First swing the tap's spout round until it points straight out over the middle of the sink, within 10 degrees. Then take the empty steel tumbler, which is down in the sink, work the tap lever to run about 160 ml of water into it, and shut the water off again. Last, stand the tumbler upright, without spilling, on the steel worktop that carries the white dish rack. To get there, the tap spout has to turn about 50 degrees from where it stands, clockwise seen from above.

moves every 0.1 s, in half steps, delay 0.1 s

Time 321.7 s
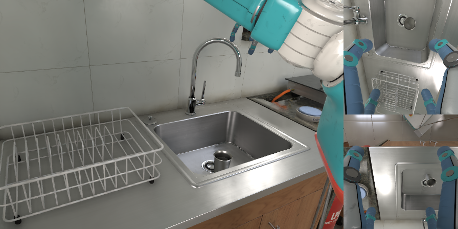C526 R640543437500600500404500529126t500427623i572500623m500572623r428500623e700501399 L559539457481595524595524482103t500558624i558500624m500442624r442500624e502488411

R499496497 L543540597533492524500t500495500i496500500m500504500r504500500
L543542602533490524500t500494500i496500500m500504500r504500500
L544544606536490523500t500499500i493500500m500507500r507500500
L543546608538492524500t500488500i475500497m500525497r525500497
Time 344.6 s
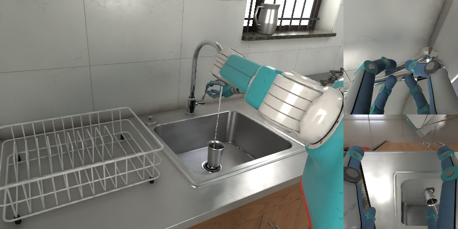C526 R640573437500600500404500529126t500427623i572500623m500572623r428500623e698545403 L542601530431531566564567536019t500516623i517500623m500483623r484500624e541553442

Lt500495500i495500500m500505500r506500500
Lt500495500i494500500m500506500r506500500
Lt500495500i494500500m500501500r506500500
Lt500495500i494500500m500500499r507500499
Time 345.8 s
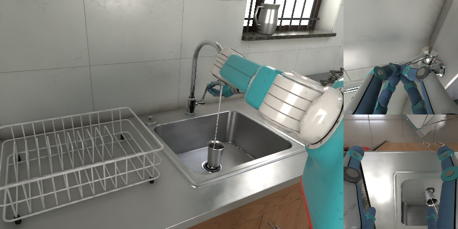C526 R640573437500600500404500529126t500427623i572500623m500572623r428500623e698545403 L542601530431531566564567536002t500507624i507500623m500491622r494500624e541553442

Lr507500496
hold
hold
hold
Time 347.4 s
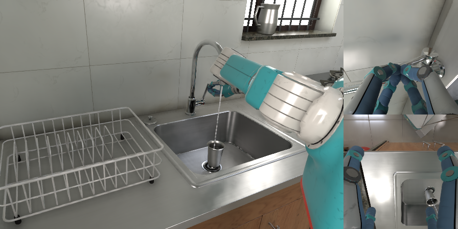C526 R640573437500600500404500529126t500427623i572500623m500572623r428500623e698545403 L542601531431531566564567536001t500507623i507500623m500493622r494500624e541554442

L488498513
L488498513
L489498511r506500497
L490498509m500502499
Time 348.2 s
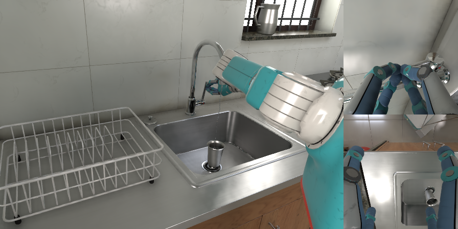C526 R640573437500600500404500529126t500427623i572500623m500572623r428500623e698545403 L540601534431530566564567536000t500507623i507500624m500494621r493500624e543555442

L491498507m500501500
L491500507
L490500509i495500497
L490500509
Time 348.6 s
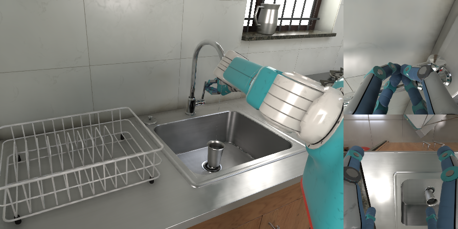C526 R640573437500600500404500529126t500427623i572500623m500572623r428500623e698545403 L539601536431530566564567536000t500508623i507500624m500494621r493500624e545556442

L490500509
L490500509r505500497
L493498506t500503499i502500499m500495501r498500499
L494498504t500515500i514500500m500484502r484500501
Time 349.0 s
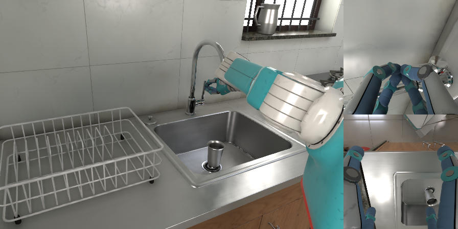C526 R640573436500600500404500529126t500427623i572500623m500572623r428500623e698545403 L539601536431531566564568536000t500507623i508500623m500494621r493500623e545556442

L497496503t500521500i522500500m500477502r476500501
L498494499t500520500m500476503
L500492496t500512500m500475504r486500500
L499492493t500505500m500477504r494500499
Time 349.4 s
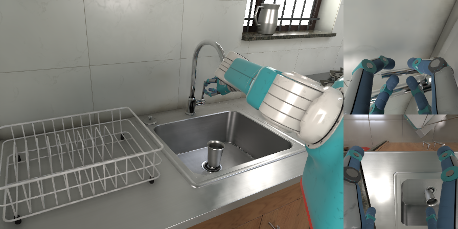C526 R640573437500600500404500530126t500427623i572500623m500572623r428500623e698545403 L539601537431531566564568536032t500528623i526500623m500482619r473500624e545556442

L503494493t500501500m500488502r499500499
L508494490m500500501
L508492490t500499500m500505500
L506492490i499500500m500506500
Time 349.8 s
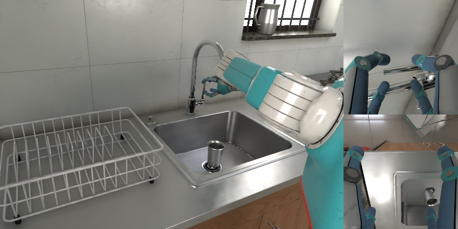C526 R640573437500600500404500529126t500427623i572500623m500572623r428500623e698545403 L540600536431531566564567536052t500530623i530500623m500465623r470500623e544555442

L506494490r501500500
L508494490
L507492492t500499501
L508492490r501500500
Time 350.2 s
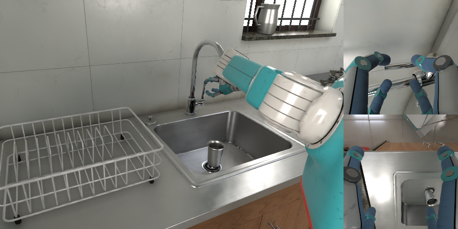C526 R640573437500600500404500529126t500427623i572500623m500572623r428500623e698545403 L542599534431531566564567536045t500530623i529500623m500471623r470500623e543554442

L508494490
L508494490
L506494491
L506492491
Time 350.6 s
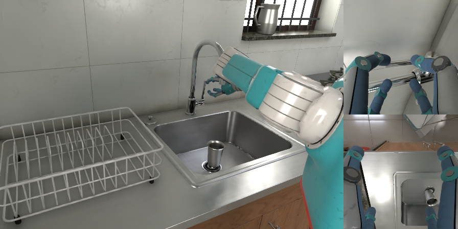C526 R640573437500600500404500529126t500427623i572500623m500572623r428500623e698545403 L544599532431531566565567536044t500529624i529500623m500471623r471500623e543553442

L508492490
L508494490
hold
L499496497
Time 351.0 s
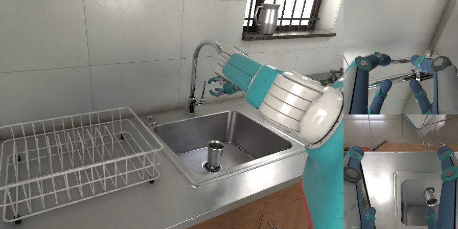C526 R640573437500600500404500529126t500427623i572500623m500572623r428500623e698545403 L545598531431531566565567536044t500529624i529500623m500471623r471500623e543552442

hold
hold
L503504488495502496500
L507514477491504490500t500504500i504500500m500496500r496500500
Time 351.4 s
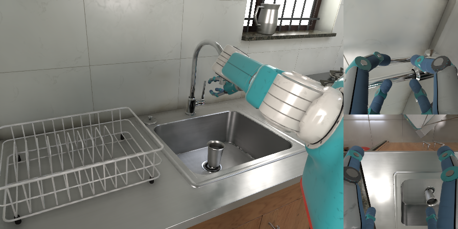C526 R640573437500600500404500529126t500427623i572500623m500572623r428500623e698545403 L545598530431531566564567536044t500529624i529500623m500471623r471500623e543552442

L513524462486506481500t500512500i512500500m500488500r488500500
L516536448480506475500t500520500i520500500m500480500r480500500
L522548435476504469500t500524500i525500500m500475500r475500500
L525558426473500465500m500481500
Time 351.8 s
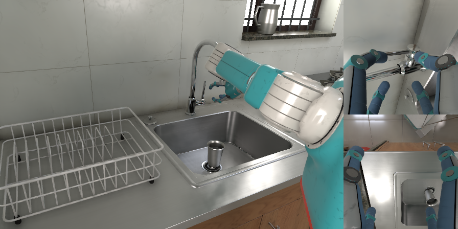C526 R640573437500600500404500529126t500427623i572500623m500572623r428500623e698545403 L548604523439546564574562526063t500539624i538500624m500462623r462500623e535550440

L525558426470494466500t500510499
L525556428471490469500
L524558430471484469500
L519560432471478469500
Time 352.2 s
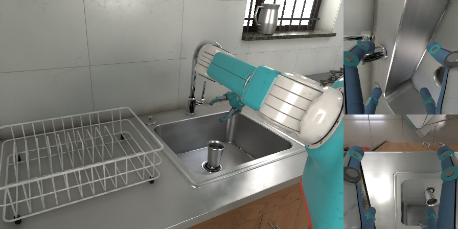C526 R640573437500600500404500530126t500427623i572500623m500572623r428500623e698545403 L555620505454575547588543518099t500556623i556500623m500444623r444500623e527552438

L506562442475470471500
L491560453478462474500
L481554467482462480500
L479542478487464484500
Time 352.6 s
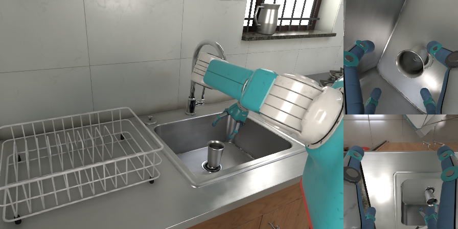C526 R640573437500600500404500530126t500427623i572500623m500572623r428500623e698545403 L556633494462589525590530531099t500556623i557500623m500444623r443500623e526557437

L482530486492472488500
L489518491494482493500
L493506495497492497500
hold
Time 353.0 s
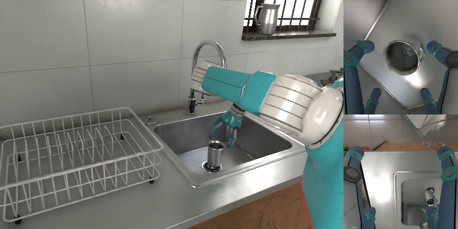C526 R640573437500600500404500529126t500427623i572500623m500572623r428500623e698545403 L552641490467594510584525548099t500556623i557500623m500444623r443500623e525562436

hold
hold
hold
L496508500
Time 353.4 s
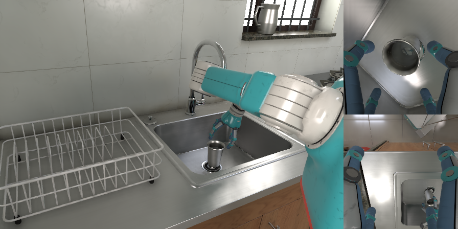C526 R640573437500600500404500530126t500427623i572500623m500572623r428500623e698545403 L552641490467594510584524548099t500556623i557500623m500444623r443500623e524562436

L488520502t500497500i497500500m500503500r503500500
L483538504t500493500i495500500m500505500r505500500
L481552503t500494500i498500500m500503500r503500500
L484554502i496500500m500505500r505500500
